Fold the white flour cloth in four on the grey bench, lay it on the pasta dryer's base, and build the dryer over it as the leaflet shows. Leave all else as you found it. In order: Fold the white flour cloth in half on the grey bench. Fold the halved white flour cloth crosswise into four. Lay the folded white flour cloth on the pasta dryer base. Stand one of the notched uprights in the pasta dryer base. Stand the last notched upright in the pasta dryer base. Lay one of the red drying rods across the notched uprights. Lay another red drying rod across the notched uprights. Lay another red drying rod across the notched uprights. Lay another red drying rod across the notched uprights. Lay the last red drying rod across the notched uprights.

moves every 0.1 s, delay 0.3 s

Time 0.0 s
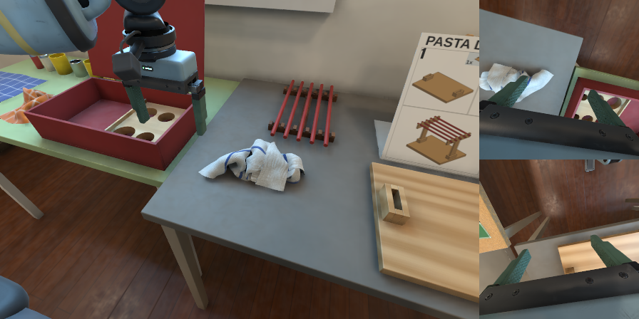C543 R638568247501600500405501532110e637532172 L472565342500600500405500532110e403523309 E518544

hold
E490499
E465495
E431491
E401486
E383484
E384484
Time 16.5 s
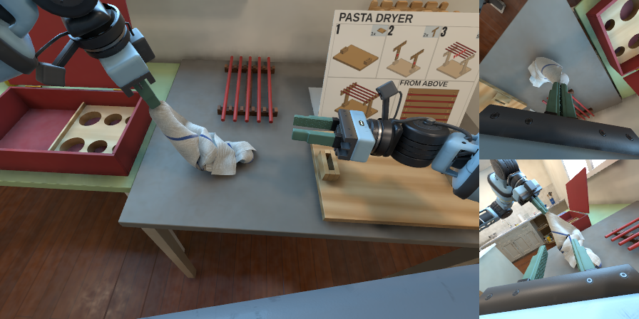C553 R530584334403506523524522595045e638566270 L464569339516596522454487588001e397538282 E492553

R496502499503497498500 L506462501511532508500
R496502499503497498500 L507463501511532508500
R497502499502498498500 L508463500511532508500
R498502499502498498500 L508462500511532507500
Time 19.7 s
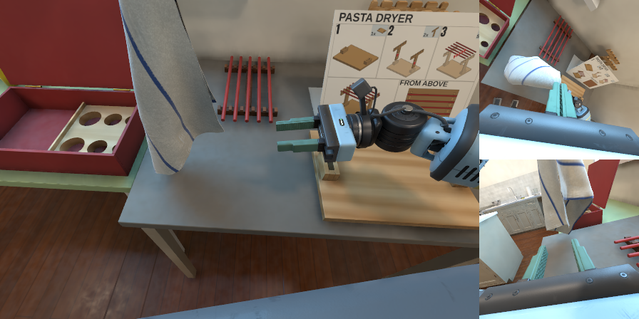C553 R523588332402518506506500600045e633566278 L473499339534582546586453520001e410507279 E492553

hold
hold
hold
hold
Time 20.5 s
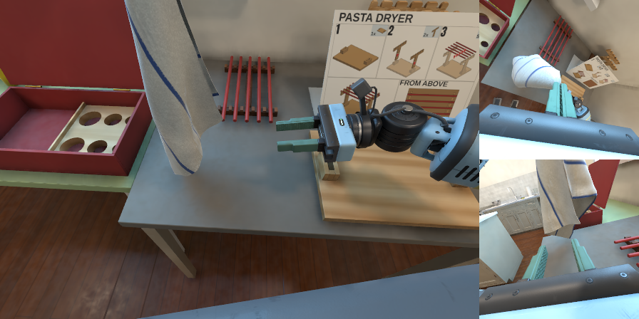C553 R523588332402518506506500600045e633566278 L473499339534582546586453520001e410507279 E492553

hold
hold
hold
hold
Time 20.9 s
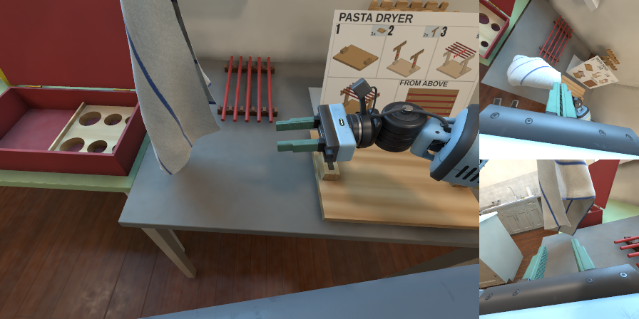C553 R523588332402518506506500600045e633566278 L473499339534582546586453520001e410507279 E492553

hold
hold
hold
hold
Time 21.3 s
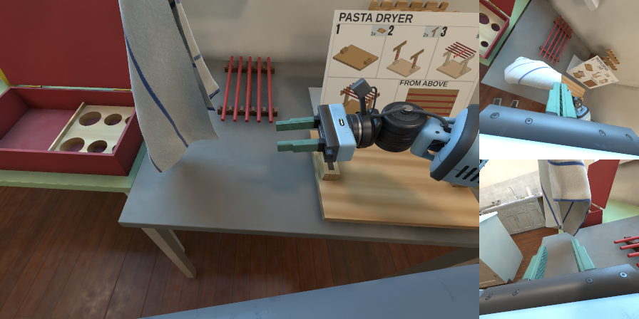C553 R523588332402518506506500600045e633566278 L473499339534582546586453520001e410507279 E492553

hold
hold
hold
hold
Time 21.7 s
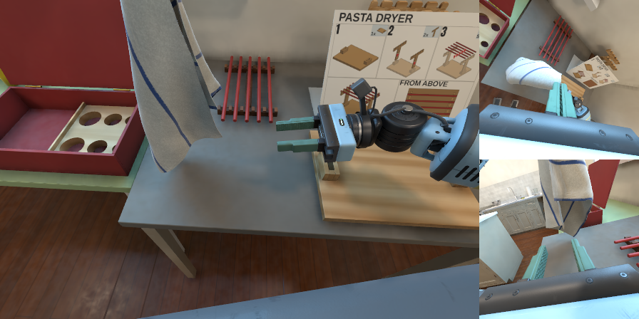C553 R523588332402518506506500600045e633566278 L473499339534582546586453520001e410507279 E492553

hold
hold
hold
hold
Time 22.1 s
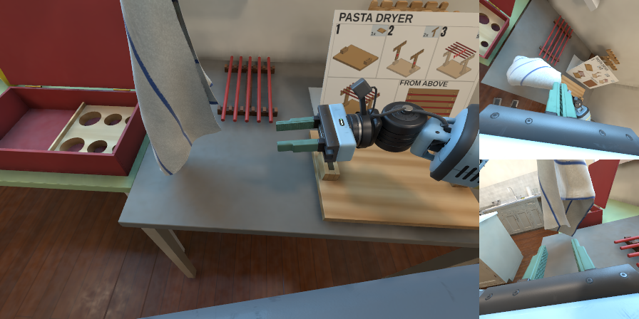C553 R523588332402518506506500600045e633566278 L473499339534582546586453520001e410507279 E492553

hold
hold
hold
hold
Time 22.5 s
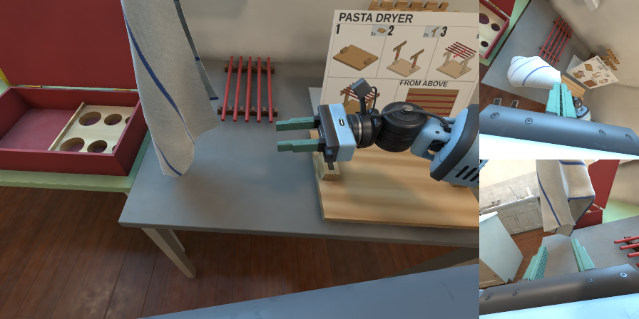C553 R523588332402518506506500600045e633566278 L473499339534582546586453520001e410507279 E492553

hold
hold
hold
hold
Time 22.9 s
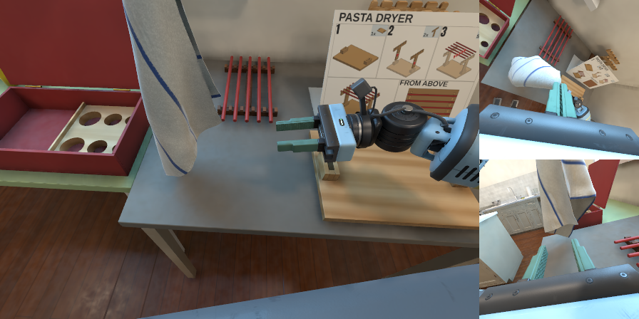C553 R523588332402518506506500600045e633566278 L473499339534582546586453520001e410507279 E492553

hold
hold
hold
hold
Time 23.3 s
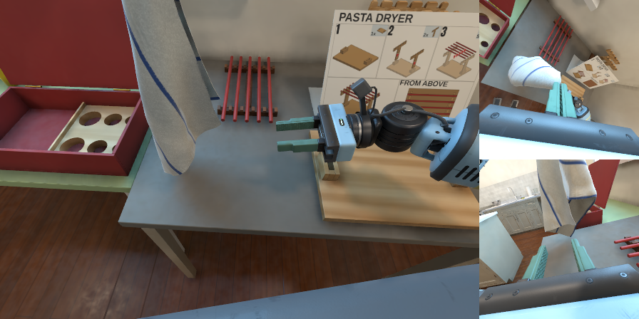C553 R523588332402518506506500600045e633566278 L473499339534582546586453520001e410507279 E492553

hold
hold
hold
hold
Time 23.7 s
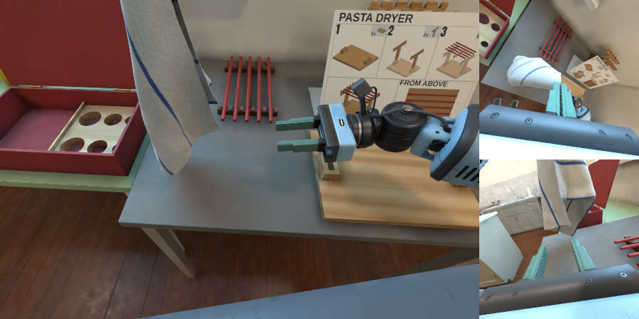C553 R523588332402518506506500600045e633566278 L473499339534582546586453520001e410507279 E492553

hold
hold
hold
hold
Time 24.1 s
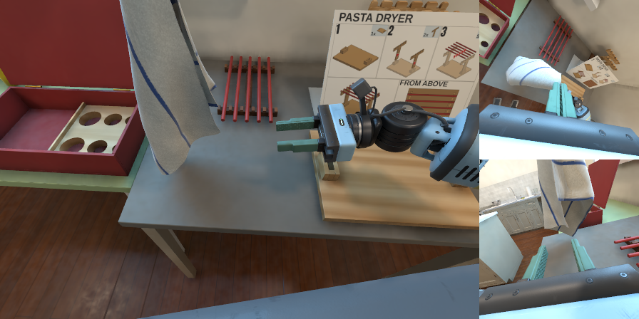C553 R523588332402518506506500600045e633566278 L473499339534582546586453520001e410507279 E492553

R488501505500499500500
R477503510500497500500
R469504514500495500500
R467505515500495500500
R466504514500495500500e469506526
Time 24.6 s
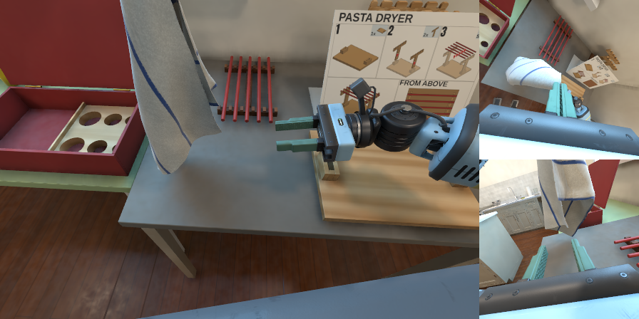C553 R519588334402517505505500600045e629567282 L473499339534582546586453520001e410507279 E492553

R467505512500496500500e470504523
R470504508e474504518
R474504504e480505512
R476504501500500500500e483504510
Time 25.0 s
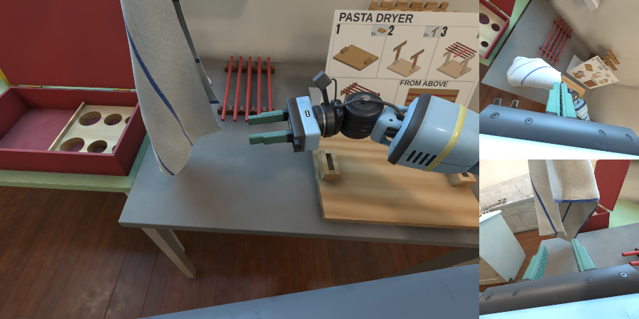C553 R505590340402517497497500600045e616570293 L473499339534582546586453520001e410507279 E492553

R476505499e483504509
R478504500e484503508
R481503500
R488502499
